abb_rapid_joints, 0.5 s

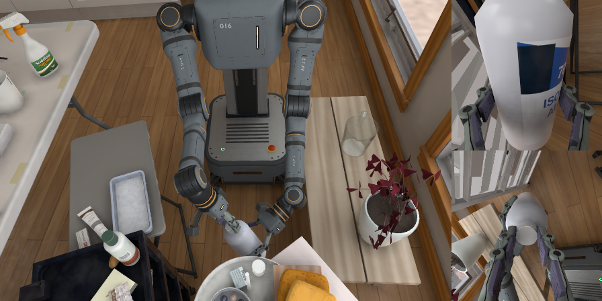R joints 51 -12 58 12 -99 -141, 655 -31 245, 11 35 -93, -44 -82 -36, 32. L joints 26 -5 51 -107 45 -109, 678 5 119, 62 -73 -30, -78 -54 -31, 79. Torso joints 349. Camera 999 57 1107, -58 -11 -81, -5 99 -9
T_ROB_R: MoveAbsJ [50.9,-12.2,57.9,11.7,-99.1,-141.0], vmax, fine, tool0;
T_ROB_R: g_MoveTo 32.2;
T_ROB_L: MoveAbsJ [26.1,-5.1,51.3,-106.8,44.9,-109.3], vmax, fine, tool0;
T_ROB_L: g_MoveTo 79.5;
Set_torso [349.5];

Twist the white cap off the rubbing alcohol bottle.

T_ROB_R: MoveAbsJ [50.9,-12.1,58.5,11.9,-99.5,-162.5], vmax, fine, tool0;
T_ROB_R: g_MoveTo 20.5;
T_ROB_L: MoveAbsJ [26.1,-5.0,51.3,-106.8,45.0,-109.0], vmax, fine, tool0;
T_ROB_L: g_MoveTo 67.3;
